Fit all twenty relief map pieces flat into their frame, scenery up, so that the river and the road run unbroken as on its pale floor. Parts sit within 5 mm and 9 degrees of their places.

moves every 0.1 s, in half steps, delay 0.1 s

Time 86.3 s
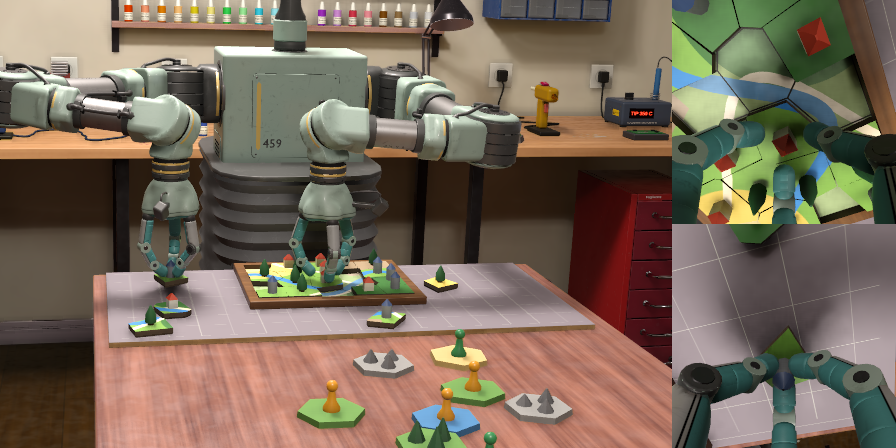C514 R437621689500600500415500553010t500487646i511506645m488507646e368557705 L499622695500600501525501403035t500526646i522487646m478487646e566569713

R564440500500514500500t500506497 L516454476500510500500
R578456501500516500500 L531468455500520500500
R587476500500518500500 L544480435498528501500
R590488501500520500500 L554492417498536501500
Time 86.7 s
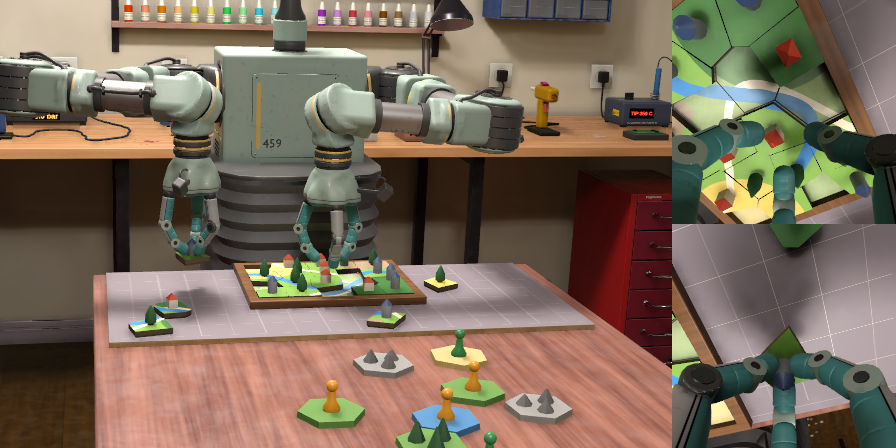C514 R450614689500600500420500560010t500487646i511507646m488507646e378553698 L504617687500600501513501401035t500526646i522487646m478487646e568563714

R590496501500520500500 L560494406498542501500
R590498501500520500500 L563496404498544501500
R588498502500520500500 L563496404498544501500
R584502502500518500500 L561498405498542501500
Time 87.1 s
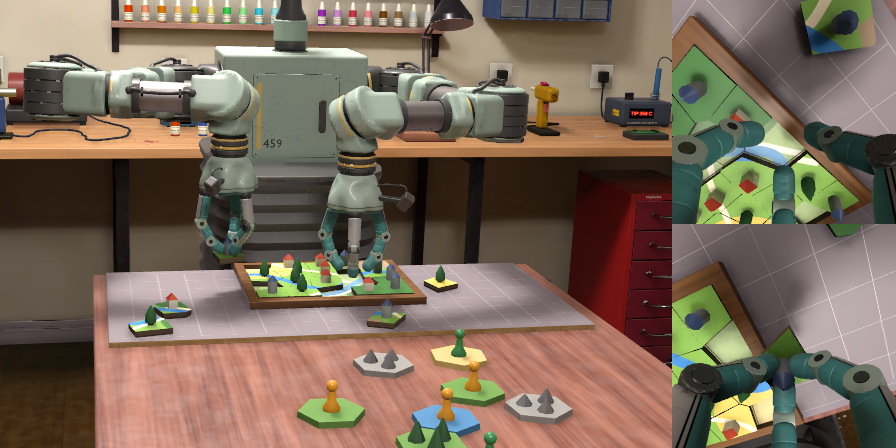C514 R463614689500600500427500568010t500487646i511507646m488507646e393554691 L512617673500600501492501400035t500526646i522487646m478487646e569558714

R575512503500516500500 L558500407497542499500
R558528502499512498500 L552504421497536499500
R539544502499508498500 L540512440497530499500
R522544501 L525512461497520499500
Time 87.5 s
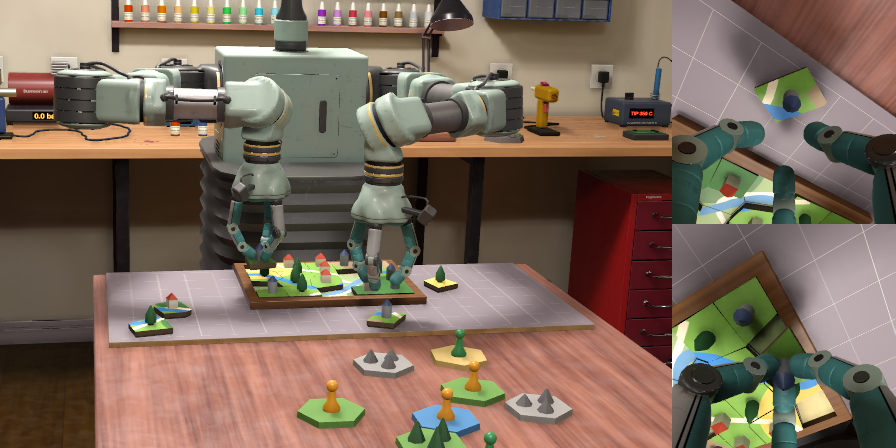C514 R474618688500600500432500574010t500487646i511507646m488507646e403557687 L521618658500600500471500404035t500526646i522487646m478487646e566557713

R508530502 L512508481
R504512502
L501500502500500500500
Rm508494495
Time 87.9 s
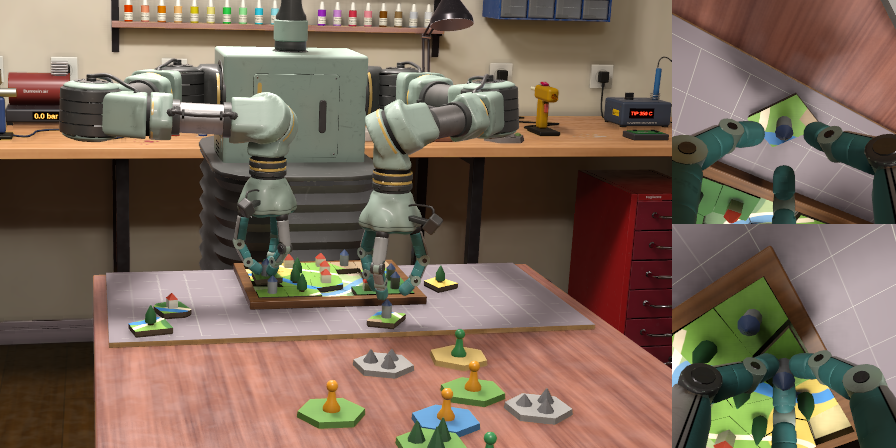C514 R475622688500600500433500574010t500487646i511507646m488507646e405560686 L523620656500600500466500406035t500526646i522487646m478487646e565557713

hold
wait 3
R498496501
hold
L499496503
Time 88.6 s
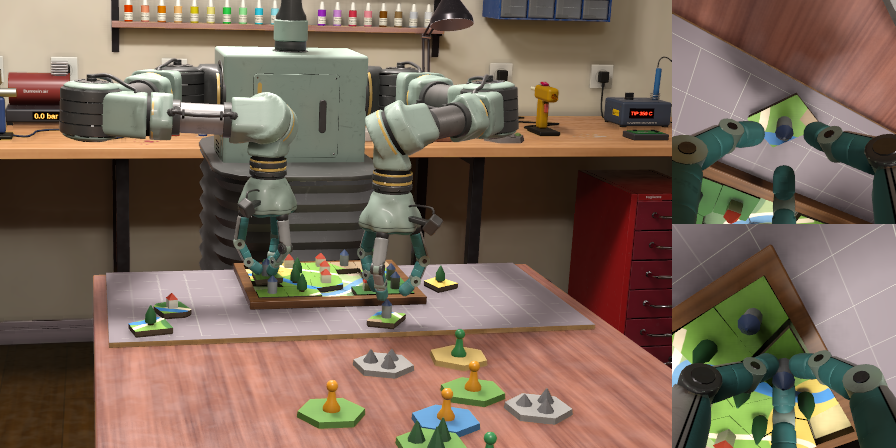C514 R475622688500600500433500574010t500487646i511506645m488507646e404560686 L523620656500600500466500406035t500526646i522487646m478487646e565557713

Ri493496497
hold
L499498503
L499500503t500497500i497502500m503501500
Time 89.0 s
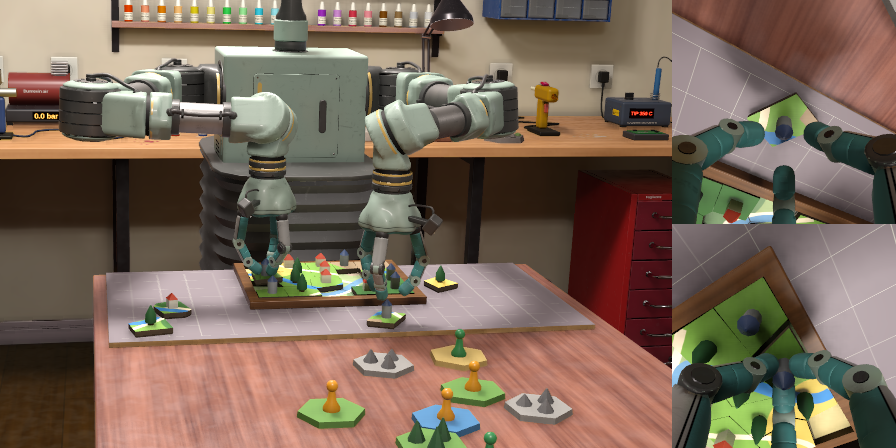C514 R475622688500600500433500574010t500487646i511506646m488507646e404560686 L523620656500600500466500406035t500526646i522487646m478487646e564557713

R499500503498502501500 L501514502t500496500i496502500m503502500
R498502501 L501528502t500496500
R498510501498500501500 L504536502t500499500i497501499m502501500
R501516502 L501532502t500495498i493504497m507504497
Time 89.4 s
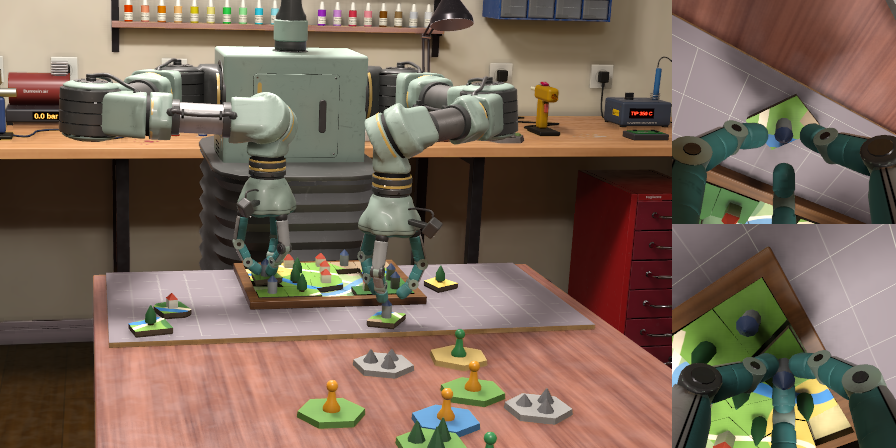C514 R474623688500600499433500575010t500487646i511506646m488507646e404560686 L523624656500600500466500406027t500522646i519489646m481489646e564560712

R501520502 L501524502t500499500i498501500m501500500
R502518503 L501516502t500496499i495503498m505503498
R499512503m507494496 Lt500503501i503498501m497498501
Lt500502501i503498501m498499501
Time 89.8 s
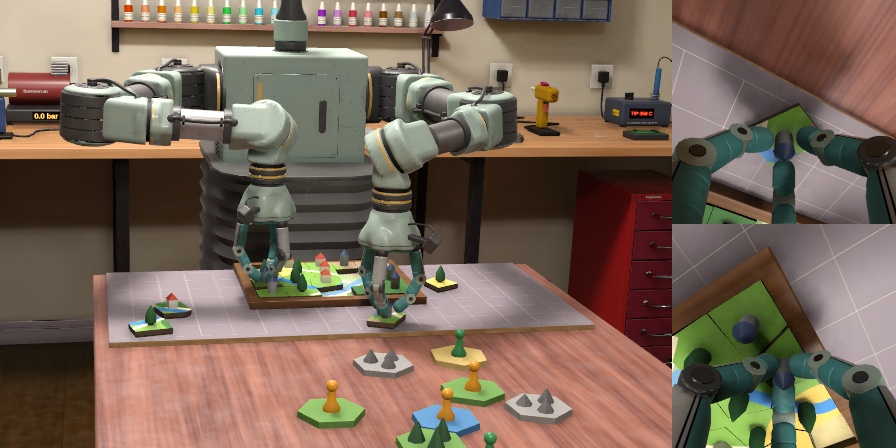C514 R474626688500600499433500574010t500487646i511506646m488506646e405562686 L523627655500600500466500406020t500519645i514492645m485491645e564562712

Lt500502501
Li502499501
Lm499500501
L499498503
Rt500503498i497498498m504497498 Lt500492500i494504500m506504500
R501498502t500499500i499500500m501500500 L499500503t500498499i498501499m502501499
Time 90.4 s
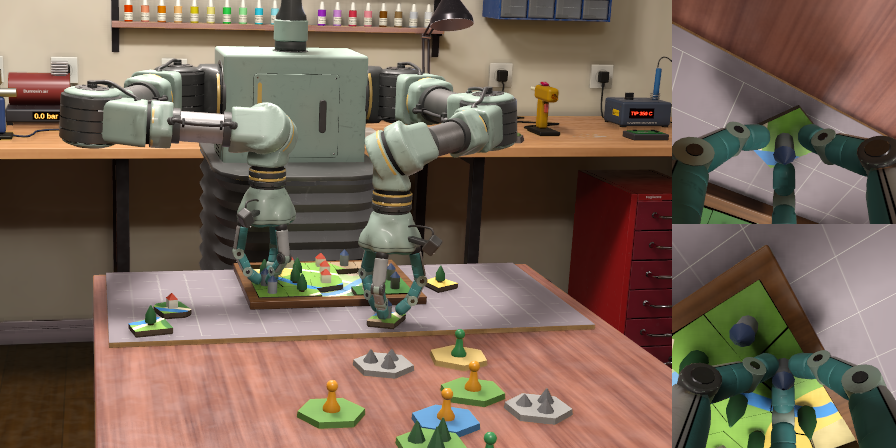C514 R474626688500600499433500574010t500487646i511506646m488506646e405562686 L523627655500600500466500406026t500521646i518489646m482490647e564562712

R501496502t500499500i501501500m499501500 Lt500495498i493504497m507504497
Rt500498500i502502500m498501500 Lt500496500i496502500m504502500
Rt500496500i504502500m497502500 Lt500498501i498501501m502501501
Rt500492500i508504500m493504500 Lt500503501i503498501m499499501
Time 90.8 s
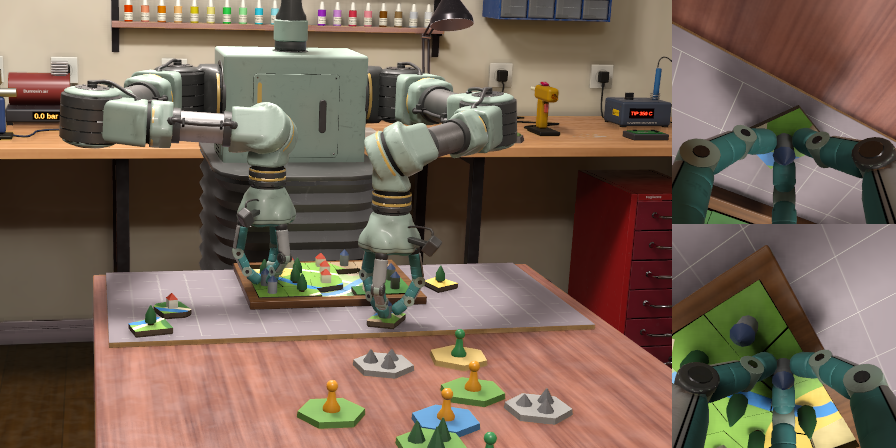C514 R474626688500600499433500574016t500484646i513508646m486508646e405562686 L523628655500600500466500406013t500515646i512493646m487493646e564562712

R499494503t500491500i509505500m492505500 L500490504t500499499i497502498m503502498
R499488503 L500478504t500494496i492505495m508504495
R499476503t500497501 L498456508500508500500t500488495i487508493m513507493
R500460500i502501501 L496436517500520500500t500490496
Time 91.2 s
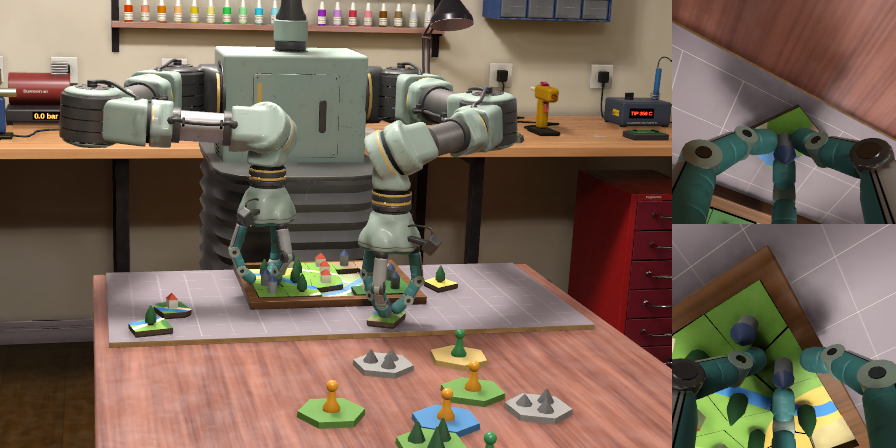C514 R474625688500600499433500574034t500475646i522512646m478512646e405561686 L523625656500600500466500406010t500514645i511493645m489494645e565561713

R493454493 L493432530500538500500e512460509
R483456480500498500500t500499500 L489440547500560500500e523466514
R471466464500496500500 L485458563500582500500
R459480445500494500500 L481474575500600500500
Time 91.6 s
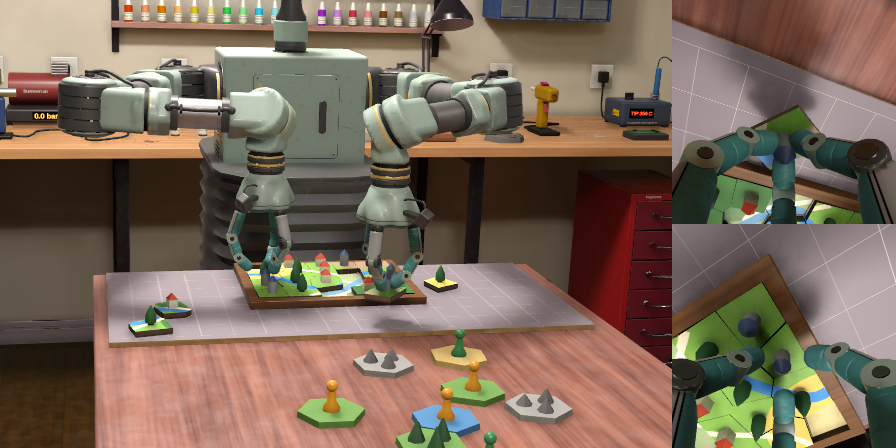C514 R472618685500600499432500574035t500474647i523513647m478513646e402557687 L521615662500600500439500421010t500514646i511493645m490494645e568554715

R449490433500492500500 L481488583500610500500
R444496429500490500500 L479496588503616501500
R443498427500490500500 L479498588503618501500
R443498427500492500500 L478496589503618501500
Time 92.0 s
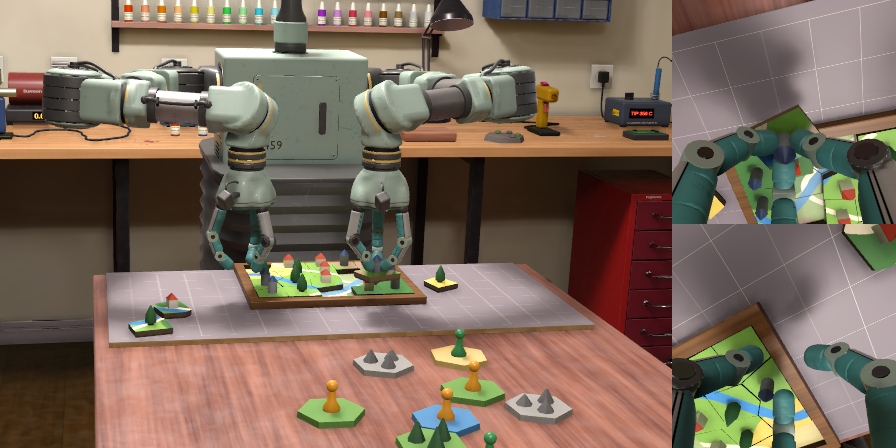C514 R463617674500600500429500570036t500474647i523513647m478513646e395555690 L518614676500600500403500474010t500514646i511493645m490494645e574550718

R443498427500492500500 L478498589500620500500
R442498425498492501500 L478498589500618500500
R442496425498490501500 L479498588501618502500
R445496426498490501500 L479498588503618501500
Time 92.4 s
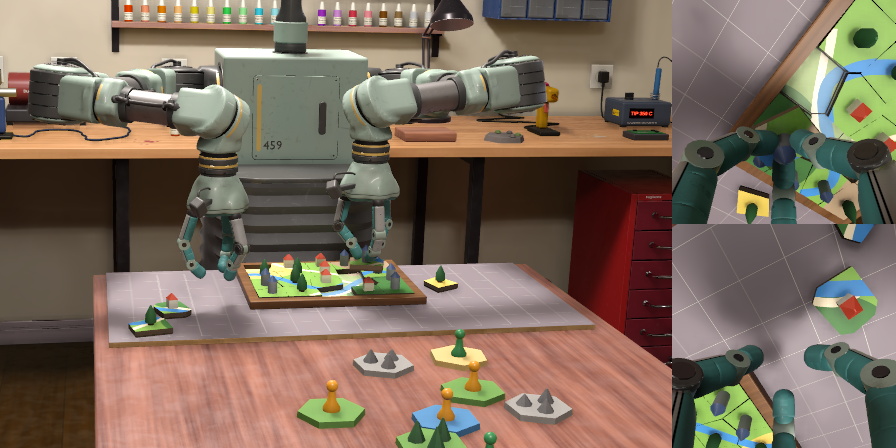C514 R455617663500600500426500567036t500474647i523513647m478513646e390554692 L515614689500600500406500533010t500514646i511493645m490494645e577546720

R445496426500490500500 L480498585503616501500
R445498426500492500500 L480498581500610500500
R443498427500492500500 L482502573500598500500e500496500
R443500427500492500500 L486512561500582500500e498506497
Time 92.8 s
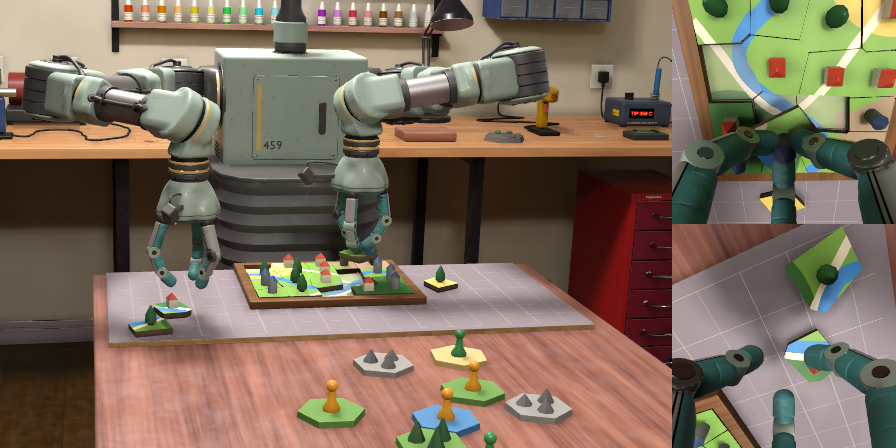C514 R444617648500600500422500562036t500474647i523513647m478513646e389553692 L511614704500600500452500588010t500514646i511493645m490494645e577543721

R450504435498492501500 L491528546501560502500e500516496
R460512447498494501500 L495546529501538502500e497528492
R474514466498496501500 L497546518501520502500e497530492
L499530510e499524494
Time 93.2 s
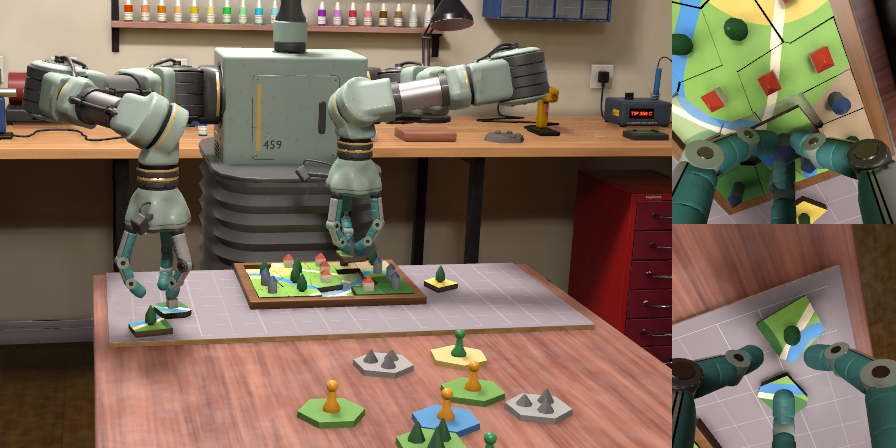C514 R437619639500600500420500560036t500474647i523513647m478513646e390554692 L509620709500600500478500597010t500514646i511493645m490494645e577547720

R495502496 L499512506500504500500
hold
Lm510507494
hold
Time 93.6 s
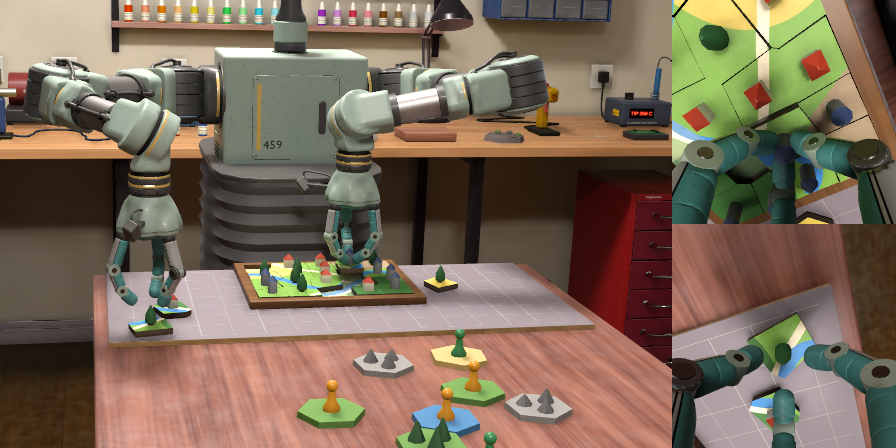C514 R436620637500600500419500559036t500474647i523513647m478513646e390555692 L509622710500600500480500598010t500514646i511493645m490494645e577548720

hold
hold
R502496503 L503498501
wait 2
R504496502
hold
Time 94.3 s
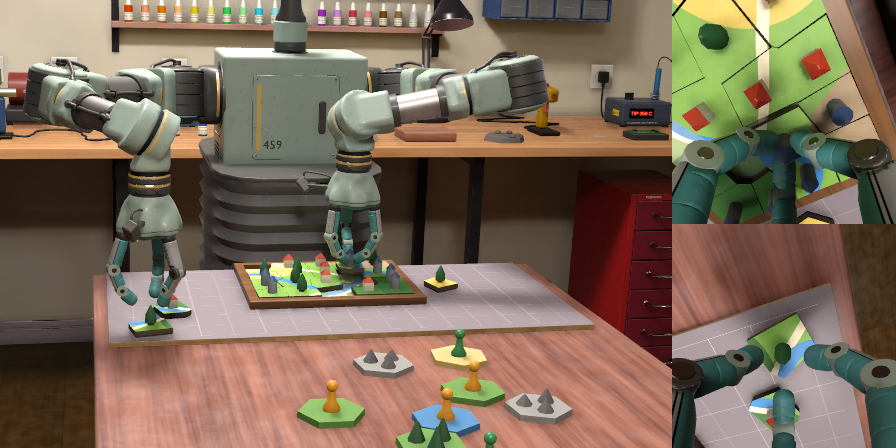C514 R436620638500600500419500559036t500474647i523513647m478513646e390555692 L509623710500600500480500598010t500514646i511493645m489494645e577548720

R502496503
hold
R500498504t500504500i496498500m503499501
R500512504t500505500i495498500m503498501 L503496501501504509500
R500526504t500502500i498499500m501499500 L504498500500508519500
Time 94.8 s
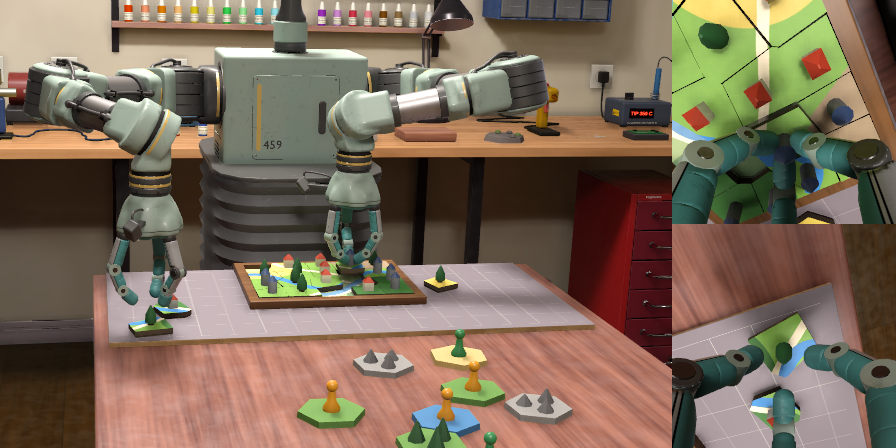C514 R436620638500600500419500559032t500476647i521512647m479512647e390555692 L509622710500600500480500598010t500514646i511493645m489494645e577548720

R499534503t500504499i494497498m505497498 L507502500500508523500
R501530502500498500500t500501500i499499500m501499500 L508508502498506520500
R501522502t500504499i495497498m505497498 L508506502498502513500
R501514502t500500501i501501501m500500501 L507506503
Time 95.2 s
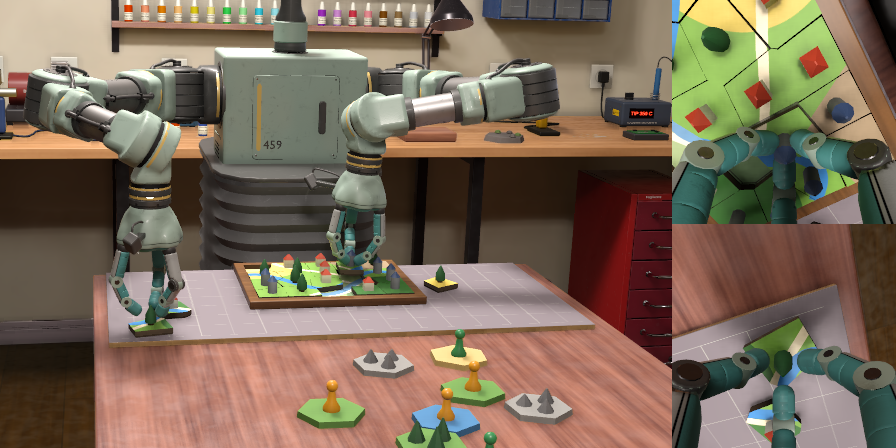C514 R436625638500600500419500559025t500479646i517510646m482510646e390558691 L510623710489599501484497599010t500514646i511493645m489494645e585552724

L507502503
Rt500499500i502501501 Lt500490495m510506495
Rm499501500 L501504502500498493500
R502498503 L497508502502496487500
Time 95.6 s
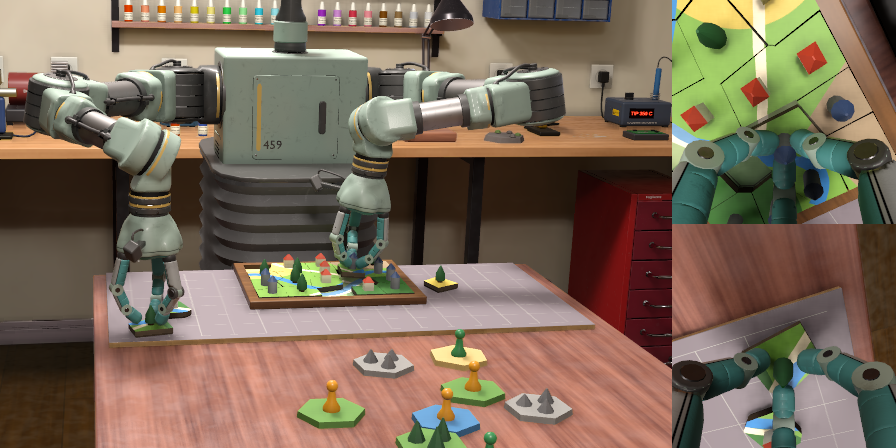C514 R436627638500600500419500559025t500479646i518510647m482510647e390559691 L511624710488599501484497599010t500514646i511493645m489494645e585553724

L494510501503496482500
L494510501503498482500
L497506502503498486500
hold
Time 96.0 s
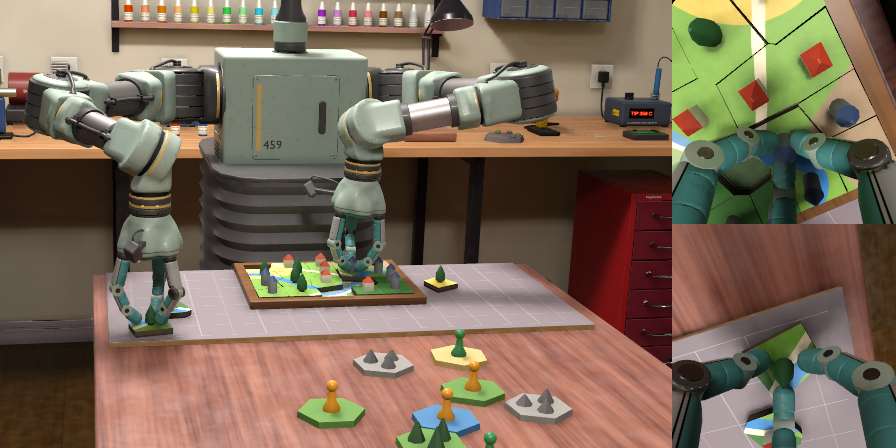C514 R436627638500600500419500559025t500479646i518510647m482511646e390559691 L510626710497600502482498598010t500514646i511493645m489494645e579551720

L499500503501500497500
hold
hold
hold
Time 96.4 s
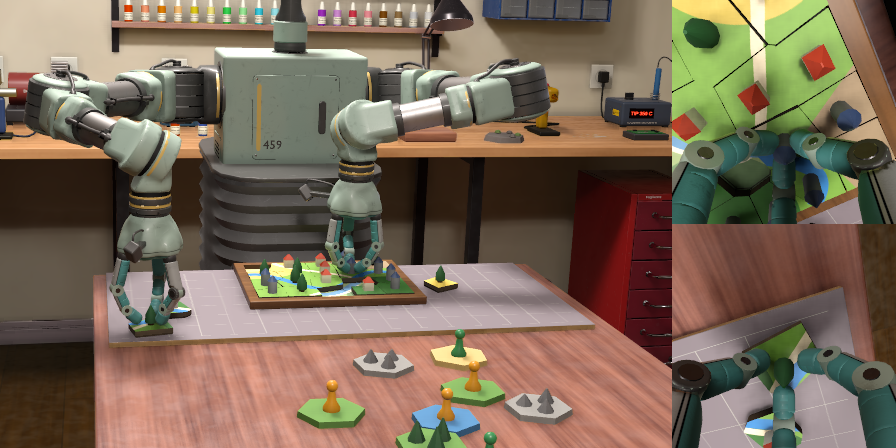C514 R436627638500600500419500559025t500479646i518510647m482511646e390559691 L510626710499600502482497598010t500514646i511493645m489494645e578551720

R499498503t500504500i495497500m504498500 Lt500495498i495503497m505503497
Lt500499500i499500500m501500500
Rt500504500i495497500m504498500 Lt500502500i501499500m499499500
Rt500504500i495497499m504497500 Lt500503500i502499500m498499500
R501498502t500504500m504497500 Lt500504500i503498500m497498500
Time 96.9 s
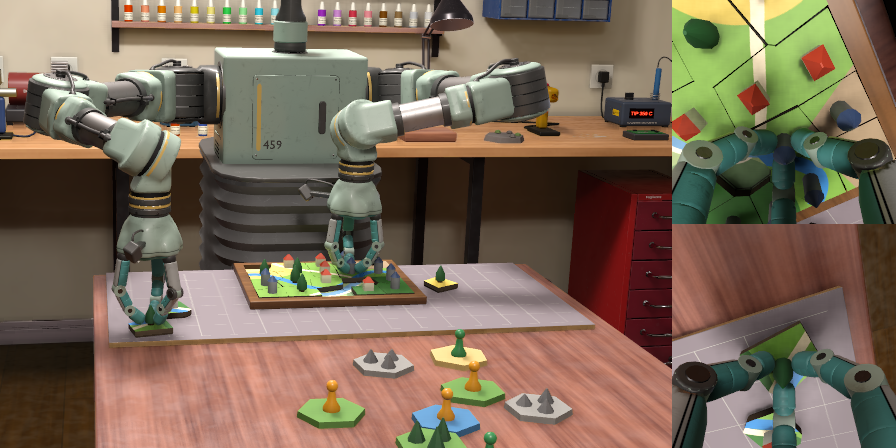C514 R436627638500600500419500559014t500484646i512507647m487508647e390559691 L510626710499600502482497598014t500516646i513492645m488493645e578551720

R501496502t500502500i499500500m504498500 L501498502t500508500i508496500m491495500
R502482503t500502499i496497498m504498498 L501490502t500508500i508496501m491495501
R506464506t500505497i491494495m507496495 L501480502i507497501
R516442514500502500500t500507496i490493494m508495494 L502466503t500503501i504498501m496498501
